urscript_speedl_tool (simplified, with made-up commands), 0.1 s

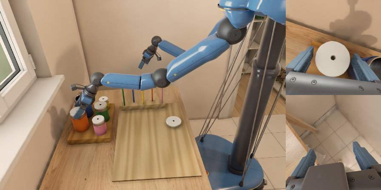R -31 703 1488, -45 87 18, 47 6 88, 94. L -390 680 902, -62 78 -12, -19 0 98, 94. Base. Camera 1587, -3 55 83, 100 5 0

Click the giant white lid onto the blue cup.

right: speedl(in_tool([0.000, 0.000, 0.000, 0.00, 0.00, 0.00]), a=5)
right: rq_move(0)
left: speedl(in_tool([0.038, 0.000, -0.044, 0.00, 0.00, 0.00]), a=5)
left: rq_move(0)
set_base([0.000, 0.000, 0.00])
